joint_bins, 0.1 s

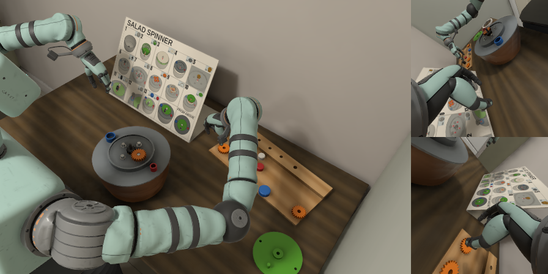R joints 64 48 -31 82 117 -94 -16, 583 -167 102, 5 0 -100, 18 98 1, 31, tips 12 10 104, 12 69 105, 6 37 62. L joints 64 77 -38 112 135 -82 -10, 465 206 172, 0 0 -100, -17 99 0, 24, tips 13 -14 104, 13 -64 105, 6 -36 62. Torso joints 188. Base. Camera -8 -572 878, 54 40 -74, 62 -78 3

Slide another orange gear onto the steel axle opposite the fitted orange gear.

129 123 128 113 121 134 127 97 128 128 128 128 128 128 128 128 128 128 128 128 128 128 128 128 76 128 128 128 128 128 128 128 128 128 128 128 128 128
